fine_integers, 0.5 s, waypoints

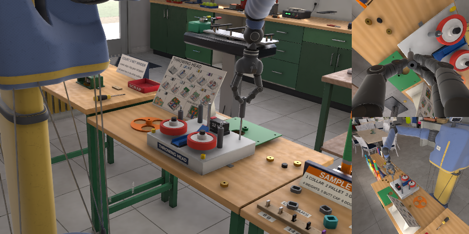R 672 -383 1012, -4 2 -100, -83 56 4, 10, tips 0 -16 176, 15 16 177, -15 17 177. Base. Camera -515 -1518 1548, 55 75 -36, 81 -58 3
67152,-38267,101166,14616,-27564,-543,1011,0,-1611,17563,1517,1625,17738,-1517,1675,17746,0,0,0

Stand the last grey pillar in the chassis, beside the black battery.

67119,-38254,96082,14627,-27575,-538,0,0,-628,17174,1517,925,17538,-1517,875,17446,-3,-4,3
